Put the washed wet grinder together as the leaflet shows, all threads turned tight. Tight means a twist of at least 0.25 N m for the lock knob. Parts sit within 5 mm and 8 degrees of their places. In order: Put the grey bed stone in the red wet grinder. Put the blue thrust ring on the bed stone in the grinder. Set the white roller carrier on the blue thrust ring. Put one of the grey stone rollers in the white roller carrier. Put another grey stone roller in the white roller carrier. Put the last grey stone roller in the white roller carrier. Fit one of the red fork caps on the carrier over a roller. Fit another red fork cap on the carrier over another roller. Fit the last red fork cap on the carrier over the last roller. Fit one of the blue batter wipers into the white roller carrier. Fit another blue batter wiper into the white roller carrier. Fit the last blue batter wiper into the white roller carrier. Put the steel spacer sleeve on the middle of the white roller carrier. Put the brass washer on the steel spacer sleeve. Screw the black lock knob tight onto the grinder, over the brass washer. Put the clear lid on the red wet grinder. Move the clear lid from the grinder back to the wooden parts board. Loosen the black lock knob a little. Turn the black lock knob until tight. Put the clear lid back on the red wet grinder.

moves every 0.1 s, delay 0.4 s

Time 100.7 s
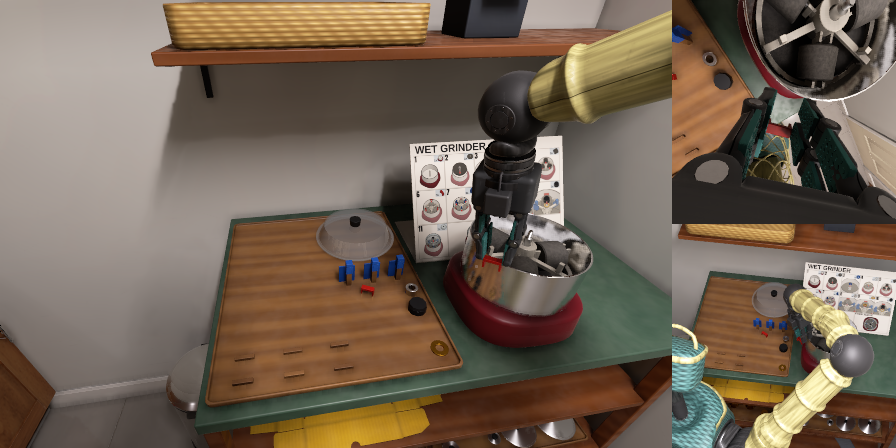C534 R565584356518598504580487441028e615473265 E508534

R505517502
R501510501
hold
hold
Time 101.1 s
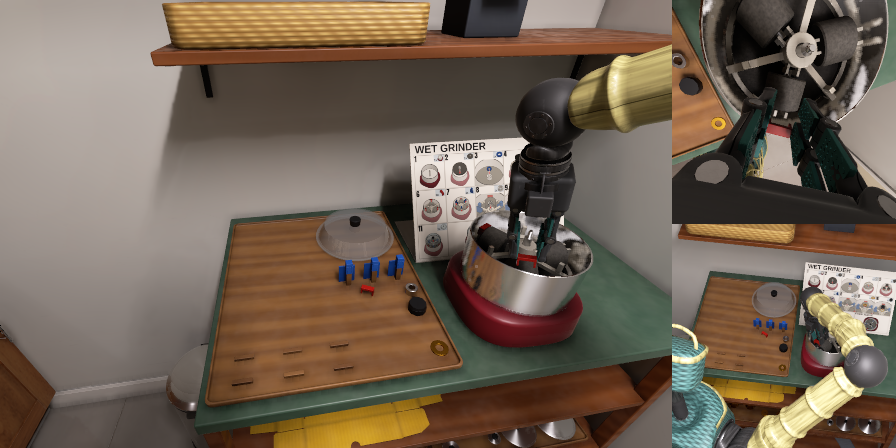C534 R582588361521598506589484458028e625479263 E508534

hold
hold
R499502500
R500504499
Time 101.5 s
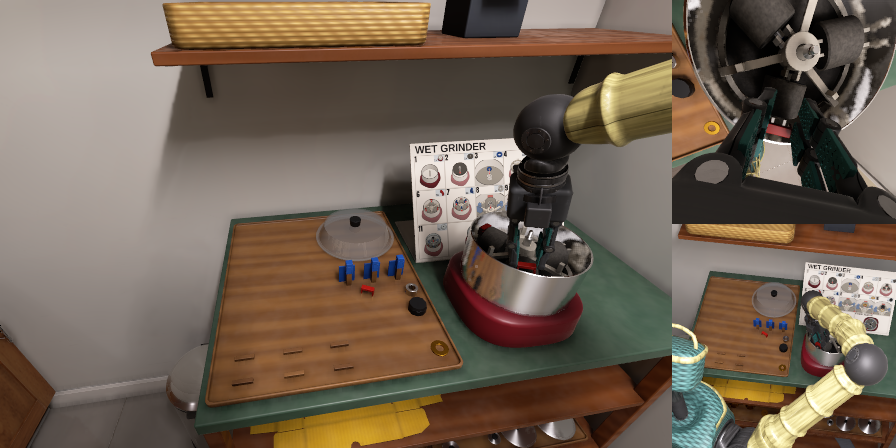C534 R583591361521597506589483459028e625480265 E508534

R500504499
R500504500
R499505500
R499505500
R500502499
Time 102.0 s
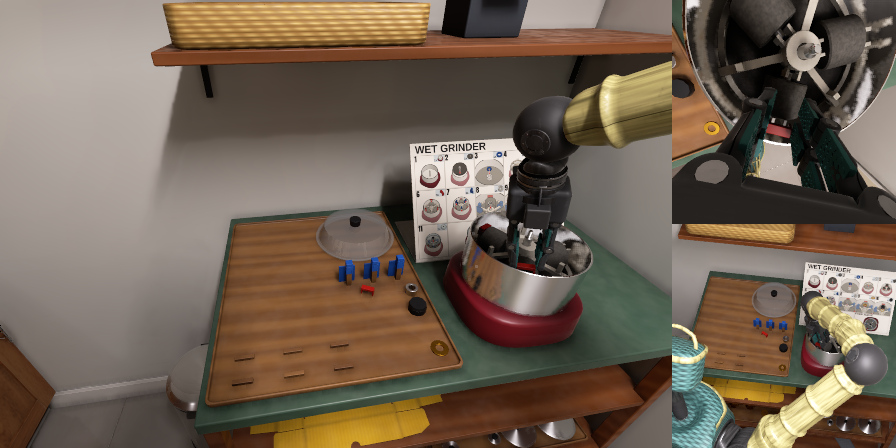C534 R583592361521597506589483458028e625480266 E508534

R502500499501500501500
R502501499503500505500
R503502498504500508500e526514486
R504501498504500510500
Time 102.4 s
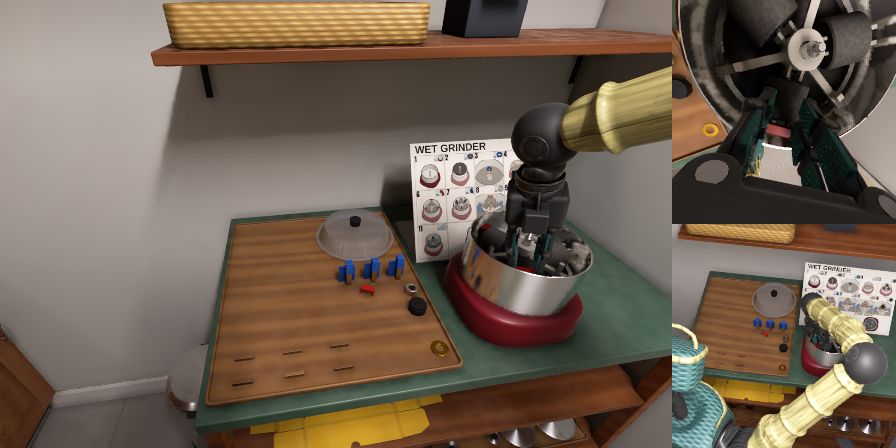C534 R583594361521597506589483458028e625480267 E508534

R503501499504500510500
R500503500503500506500
R499504500
R498505500
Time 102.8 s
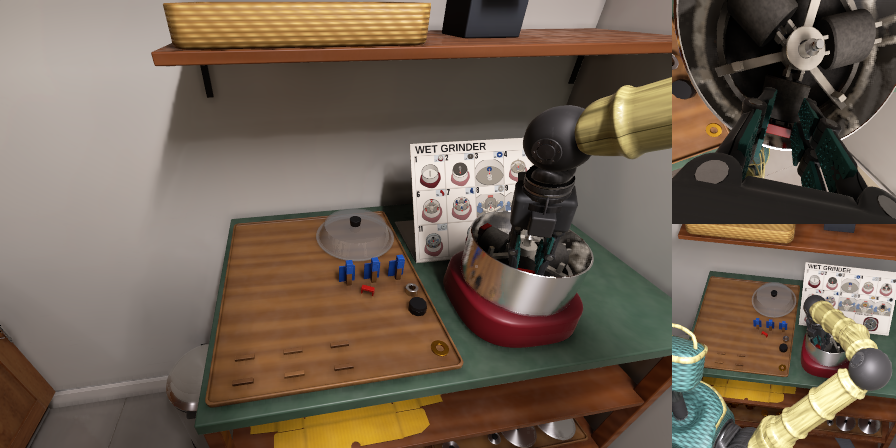C534 R584595360515598509590490458028e631483263 E508534

R499504500
R500502500
hold
hold
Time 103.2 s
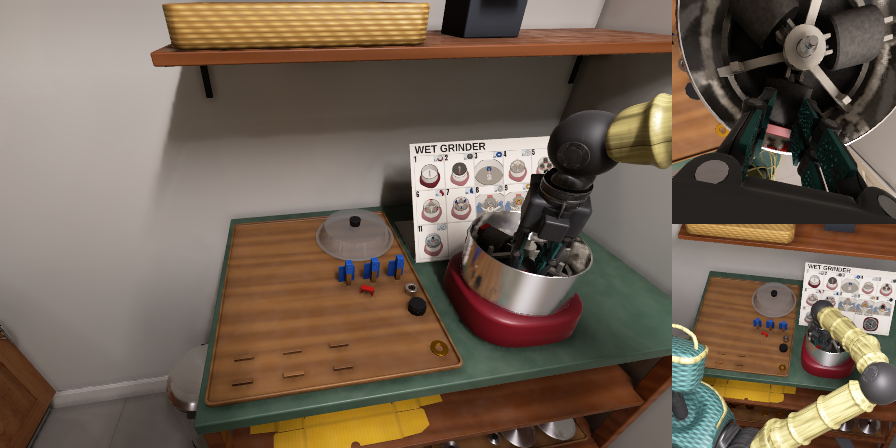C534 R584596360506599514591501458028e638488259 E508534

R499501500500500500510
R500501500500500500508
hold
hold
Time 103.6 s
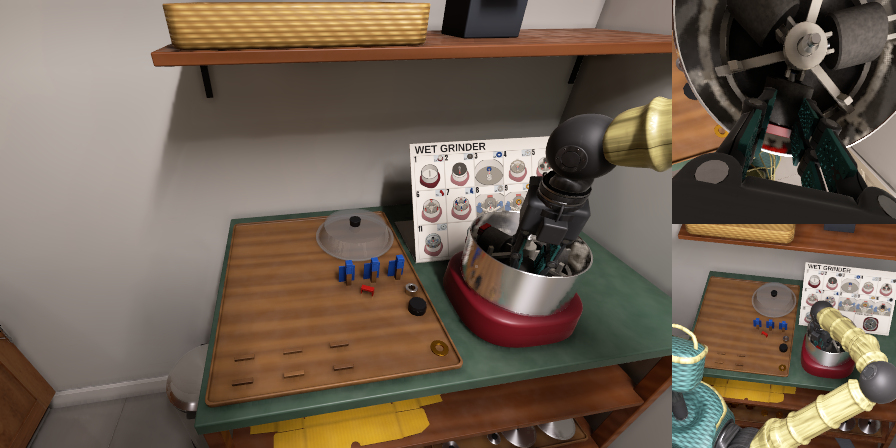C534 R585597360506599514591500458028e638488260 E508534

hold
R499500500
hold
hold
hold
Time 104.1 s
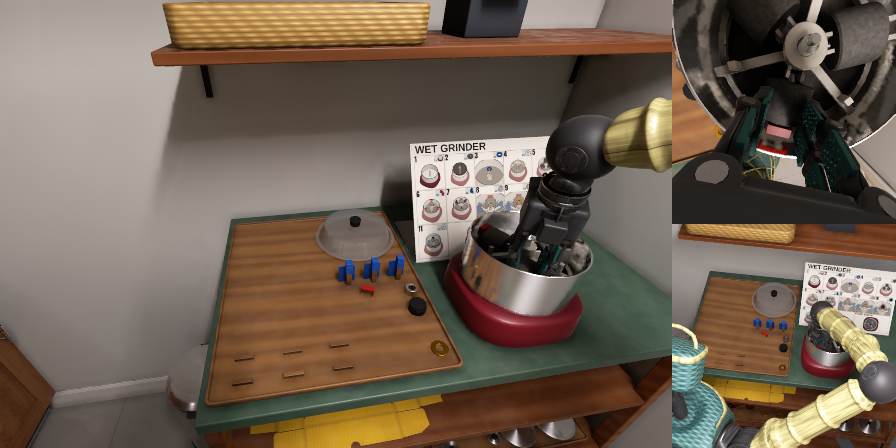C534 R585597360506599513591500458036e638488260 E508534

R499488500
R498475501e500496491
R490466502e496494493
R481466504499500501500e489491500
R467478509497499501500e480489514
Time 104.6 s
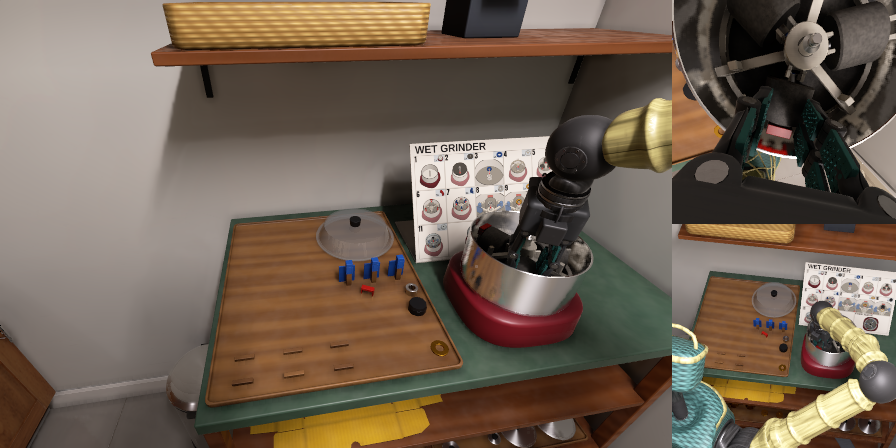C534 R585598360506599514591500458036e638488260 E508534

R455493512496499501500e473490529
R447510514495499502500e469494541
R444521514494498503500e467499548
R444529513493498503500e467505551
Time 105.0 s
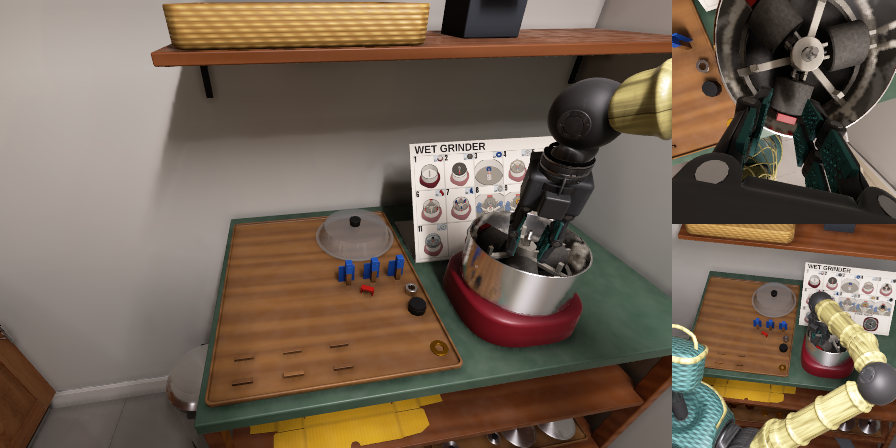C534 R580585361505599513591501458036e635485257 E508534

R445533513493498503500e468510552
R447536513494498504500e468514551
R448538513494499504500e469518550
R450539511494499503500e469522548
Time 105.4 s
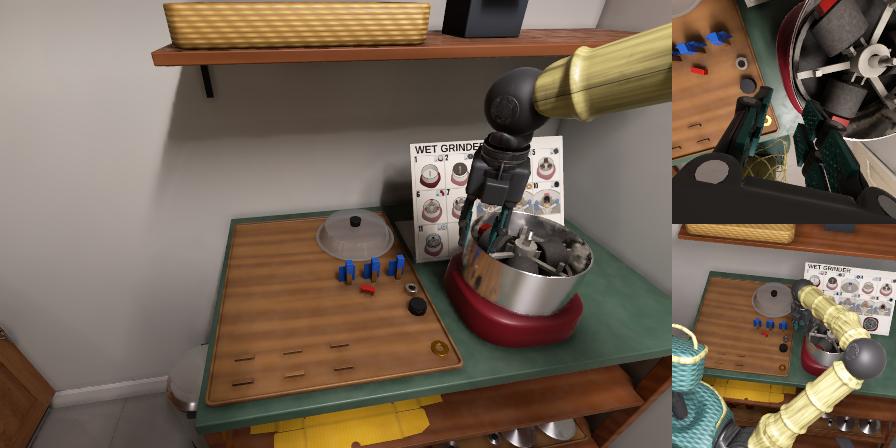C534 R559587367503600506592500460036e622482274 E508534

R453539511495498503500e469524545
R460536510496499503500e473523538
R468532508497499502500e478521530
R480525504
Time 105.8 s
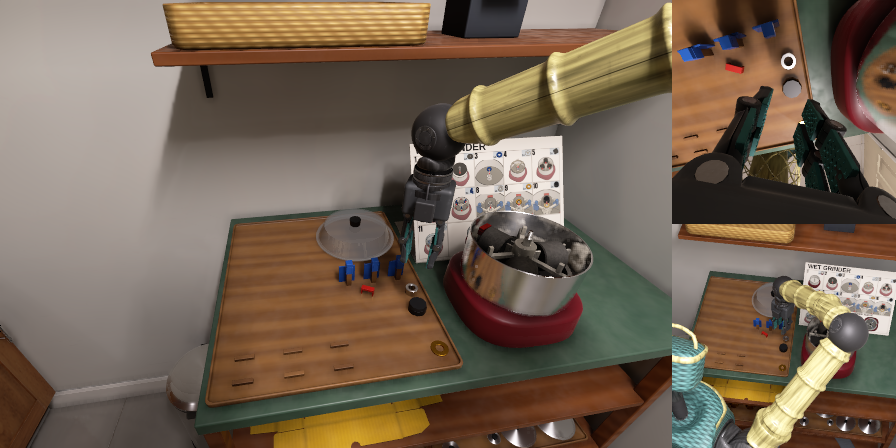C534 R538600372499600496592499462036e607487296 E508534

R489518502500500501500
R495509501
R499503500500500501500
R500501500
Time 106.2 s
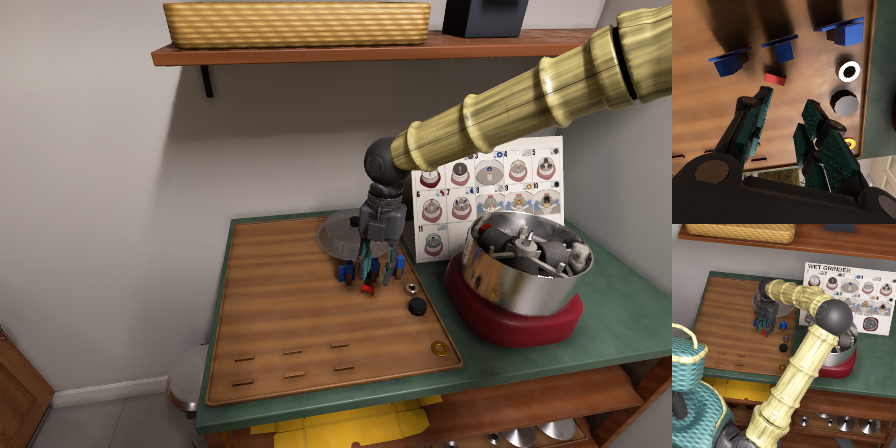C534 R518617377496599488593499464036e595497313 E508534

hold
hold
hold
R500510500500499500503
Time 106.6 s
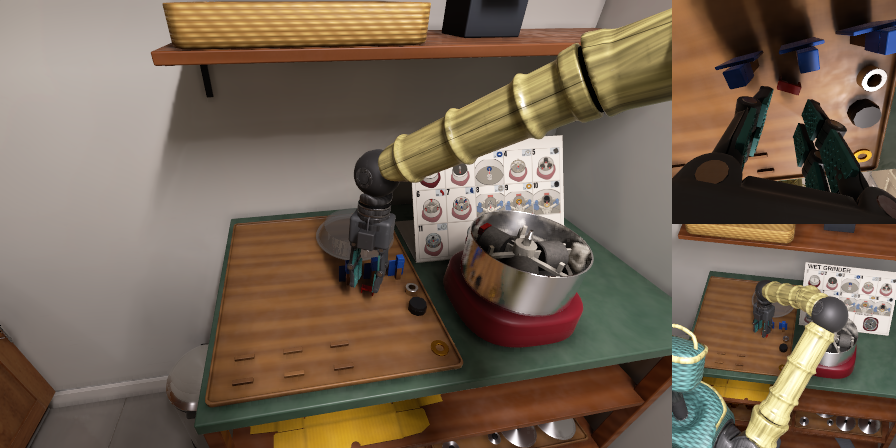C534 R515622377495599487593500464036e592499317 E508534

R500519500
R499520500
R499513500e499507506
R499506499
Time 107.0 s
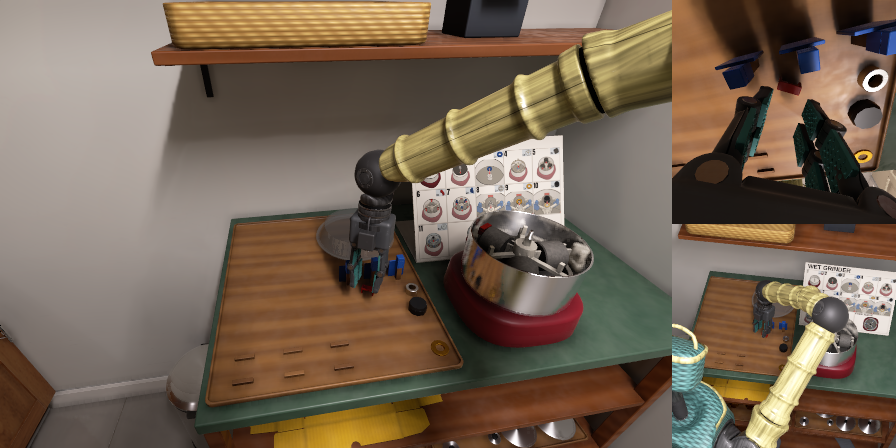C534 R514623378495599487593500464036e592499317 E508534

hold
hold
hold
R500499500500500500461
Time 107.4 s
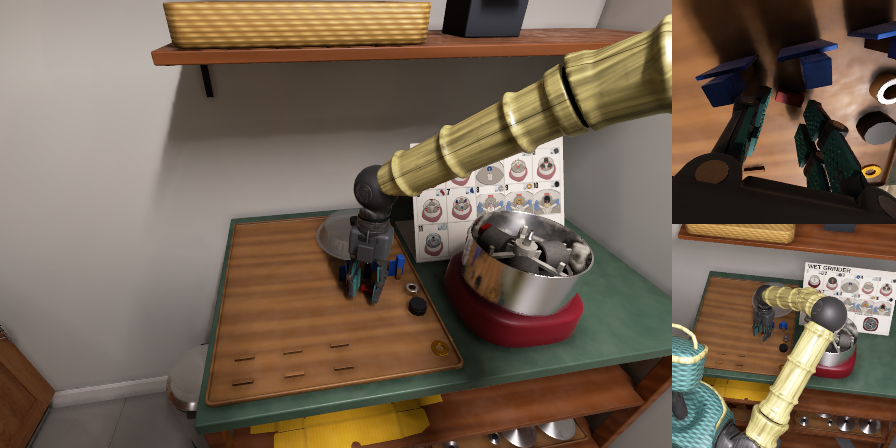C534 R514630377495599487594500465039e591503320 E508534

hold
R500500500
hold
hold
hold
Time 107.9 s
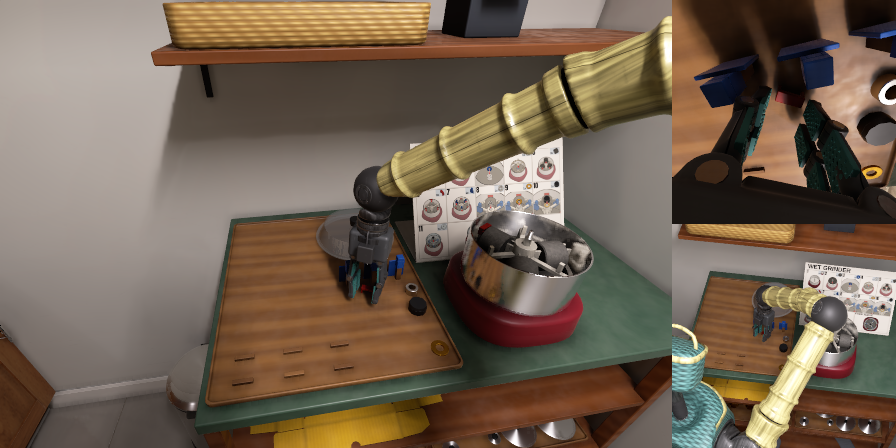C534 R514630377495599487594500465039e591503320 E508534

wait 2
R500488500
R501473500
R506458499500501500500e512483482
R511449499500503500500e518481476
R520445500500508501500e523479470
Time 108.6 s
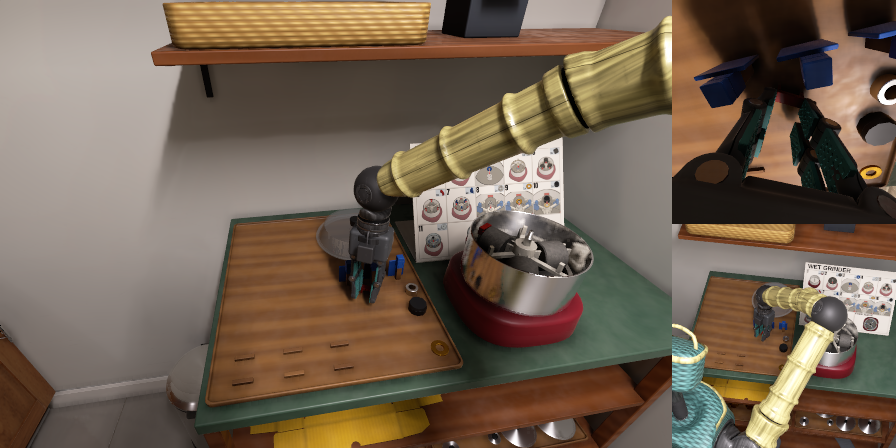C534 R514630377495599487594500465028e591503320 E508534

R529446500500513502500e527479465
R539450499501516502500e532481461
R546457499501518502500e534484459
R552464499501520503500e534488459
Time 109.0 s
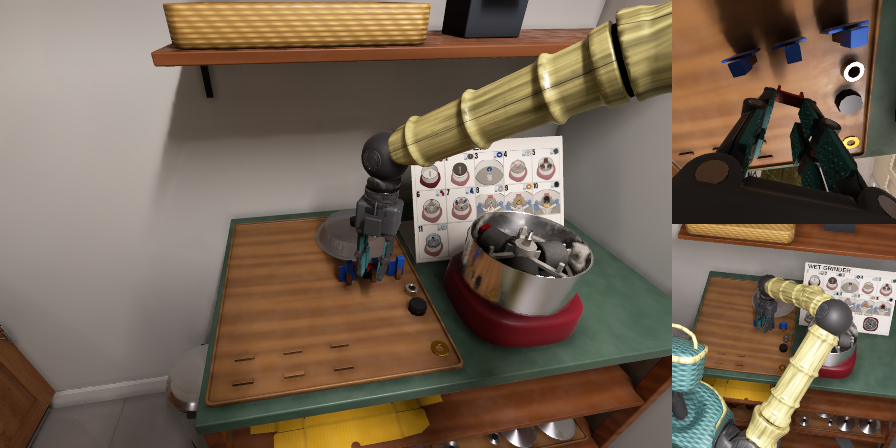C534 R518611377494599488592501461028e595496312 E508534

R556470500502522502500e534491459
R559476500502522502500e532494459
R560480500502522502500e529496460
R562485500503523501500e527498462
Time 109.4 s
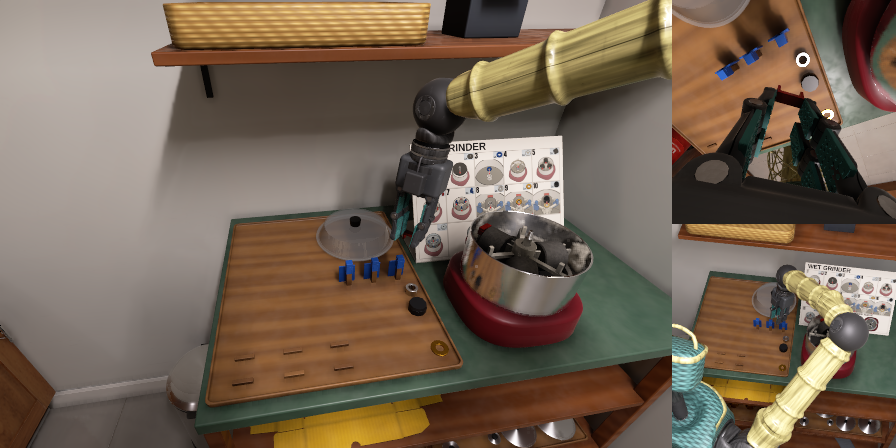C534 R536590377487599492579505439028e609488295 E508534

R563490500503523500500e525499464
R564495499503521500500e522501467
R564499499503520500500e520503470
R563505500502519500500e519506475
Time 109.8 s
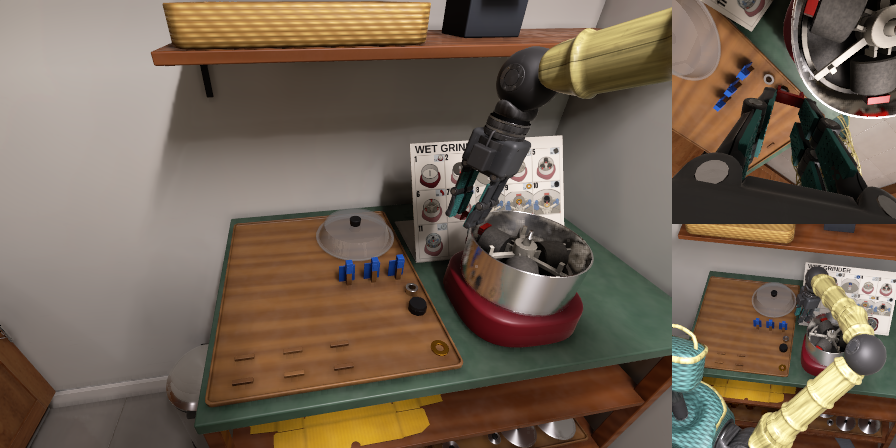C534 R562579377482598501554511417028e624485277 E508534

R559512500502516500500e517508481
R547521500502512499500e514508488
R534526500501508499500
R519524500501504499500
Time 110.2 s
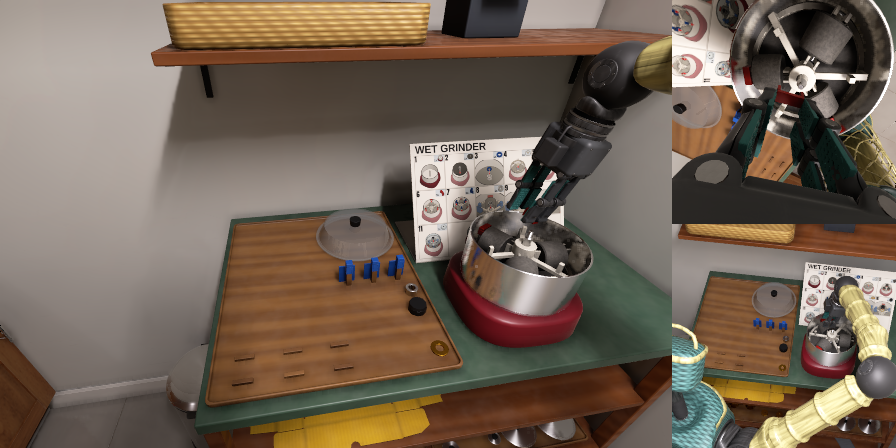C534 R587578376482598510528515405028e635486261 E508534

R507519501
R502511500
hold
hold
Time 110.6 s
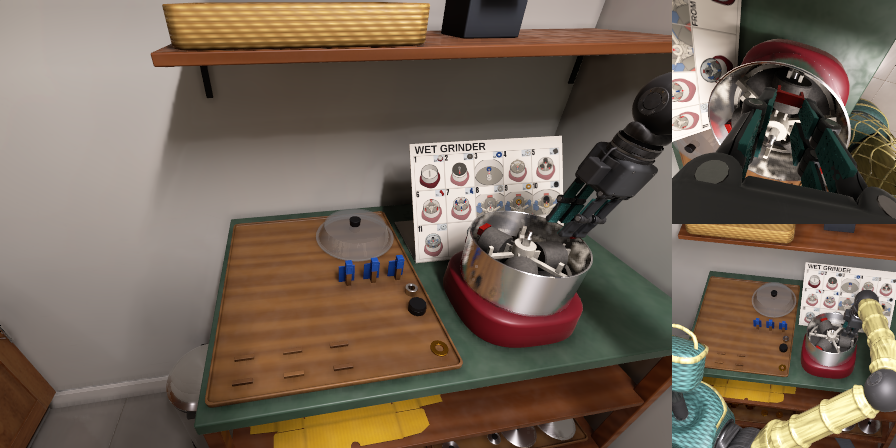C534 R609587376483597516509517402028e642490256 E508534

hold
hold
hold
hold
R498499501
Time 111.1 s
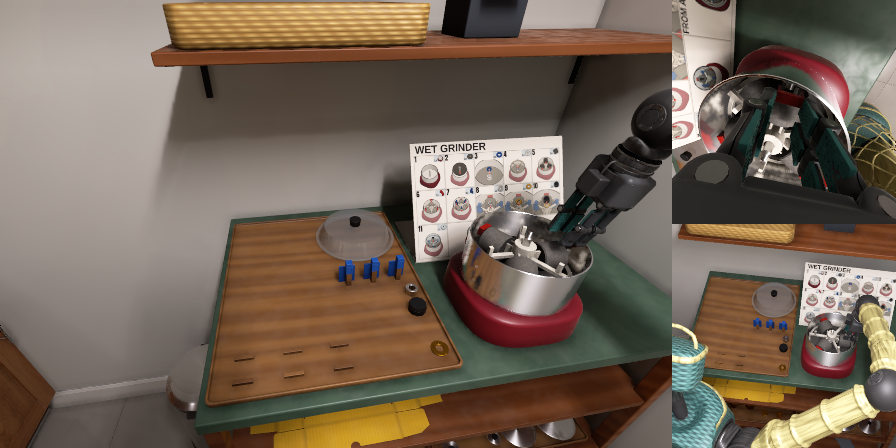C534 R611591376484597516509518402028e643491257 E508534

hold
R499500500
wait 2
R500501500
R499503500
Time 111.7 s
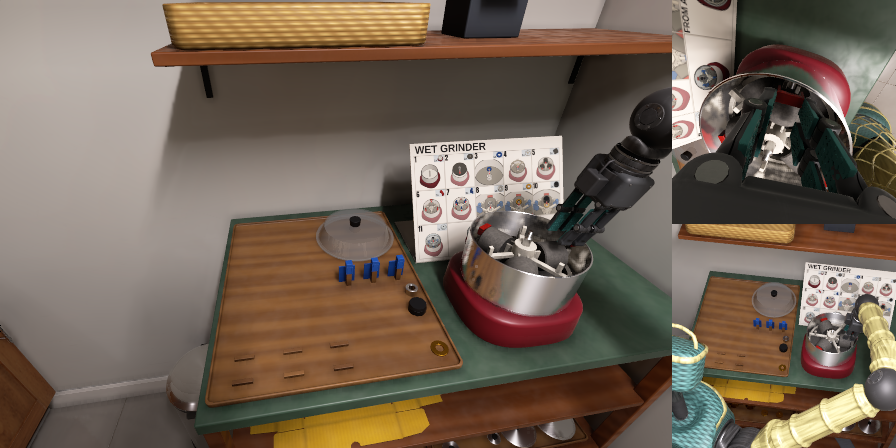C534 R610591376484597516509518402028e642491257 E508534

R499505500500501499500
R500505500
R500505499e503504501
R500505499e504505501
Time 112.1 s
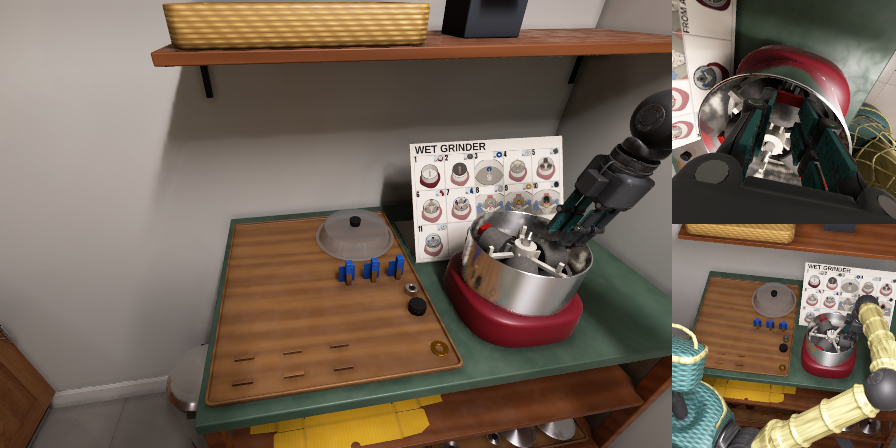C534 R610591376484597516509518402028e642491257 E508534

R500504500e501502502
R499502502
R498500502498500500500
R498500503493500500500
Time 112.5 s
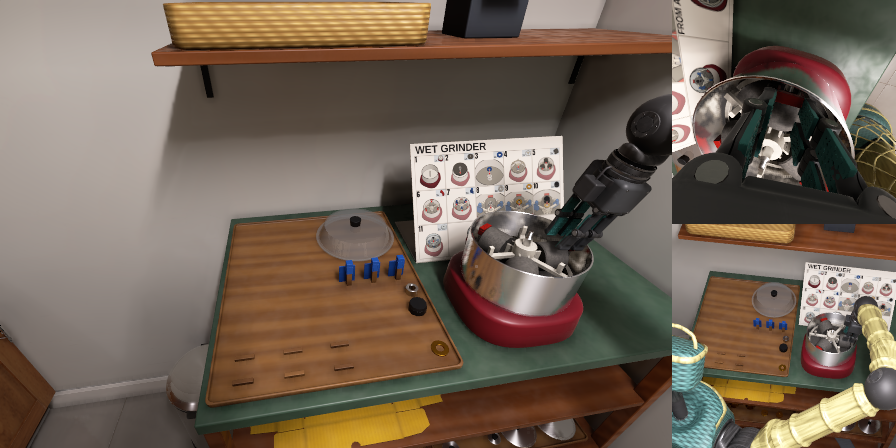C534 R611594376485598516508518402028e643492258 E508534

R499501504490500499500
R499502504489500499500
R499502502491500499500
R500503500
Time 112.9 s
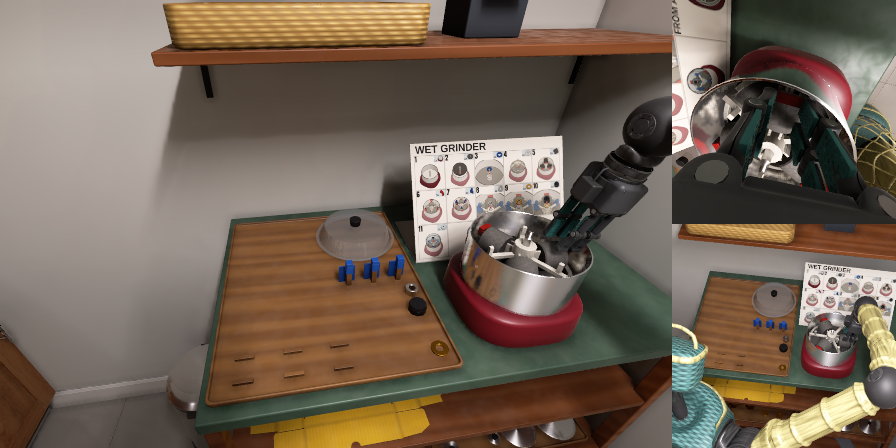C534 R610595377485598515508517402028e642492259 E508534

R500505499
R500504500500500500500
R500503500
R499502500
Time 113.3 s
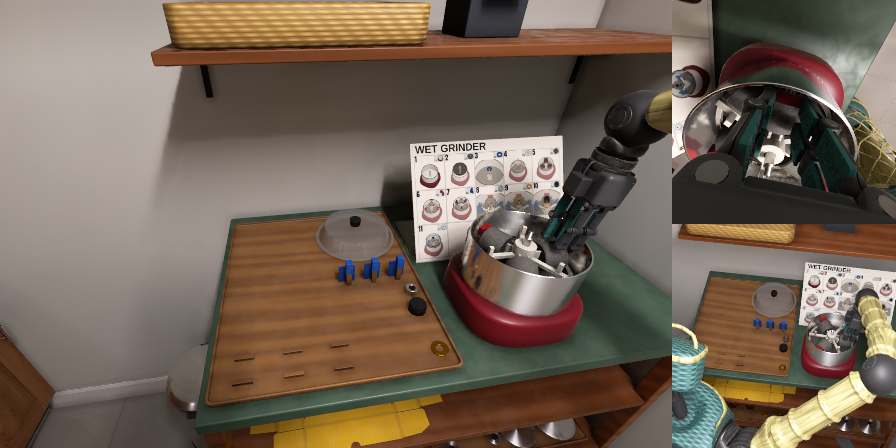C534 R610595378486599501508502400028e638492268 E508534

hold
hold
R500500500500500500500
hold
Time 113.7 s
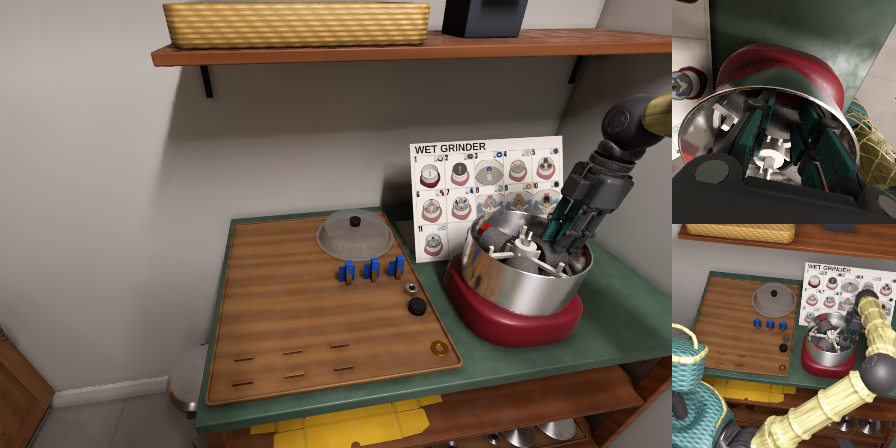C534 R610597378486599500508501400028e638492269 E508534

hold
hold
R499500500500500500510
R499500500500500500508
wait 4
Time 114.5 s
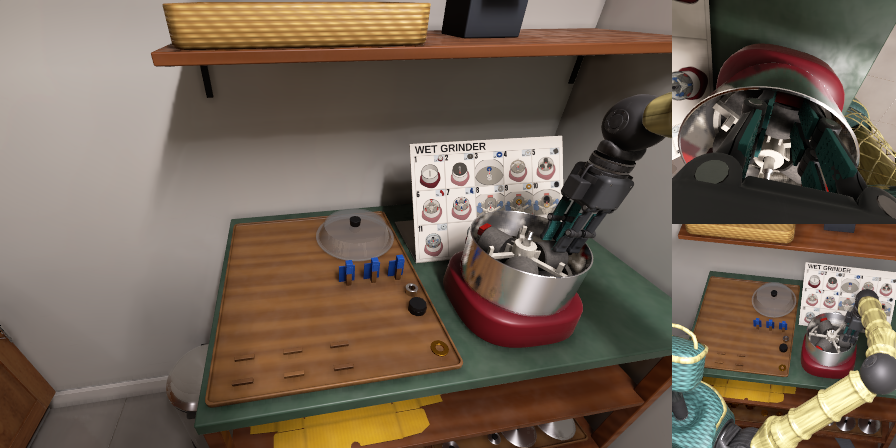C534 R610597378486599500508501400029e637492269 E508534

R499487500
R497474500
R489467502e492489494
R477467504500500499500e487488499
R461475508500499498500e477484508
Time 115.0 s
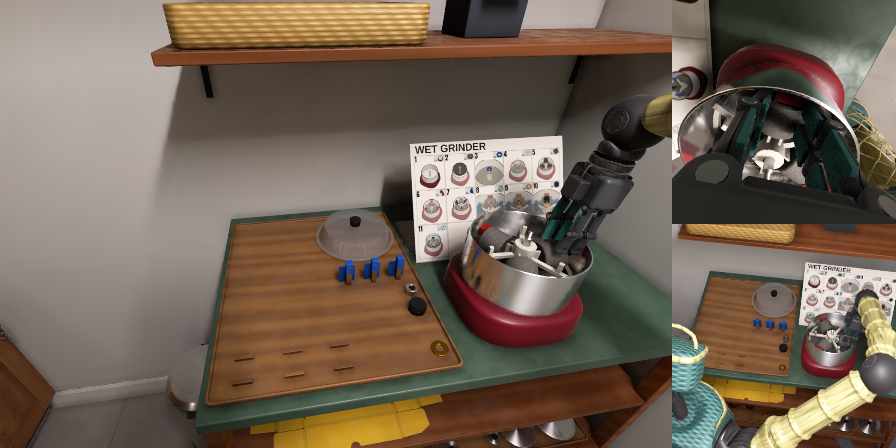C534 R610597378486599500508501400036e637492269 E508534

R447485511500499498500e468483518
R438496513500499497500e463485525
R436504513500498497500e460487528
R438511512500498497500e459490529
